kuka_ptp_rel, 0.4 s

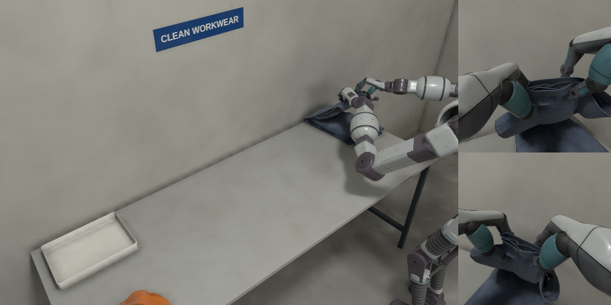R joints 56 54 -56 97 14 -18 74, 833 -242 1045, 53 43 -73, 81 0 59, 4, tips 16 38 154, 30 60 154, 9 65 156. L joints 51 10 -49 86 -9 -41 66, 853 -159 1024, 53 -43 -73, -81 -1 -59, 6, tips 24 -36 154, 31 -64 155, 3 -61 154. Torso joints 550. Base. Camera -443 1646 2176, 67 -46 -58, -60 -80 -4

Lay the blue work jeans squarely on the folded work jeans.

R: PTP_REL {A1 -6.24, A2 0.50, A3 3.94, A4 2.33, A5 -3.93, A6 0.62, A7 1.24}
R: GRIP(0.0)
L: PTP_REL {A1 -4.12, A2 0.03, A3 0.55, A4 2.62, A5 -3.91, A6 -0.23, A7 1.01}
L: GRIP(0.0)
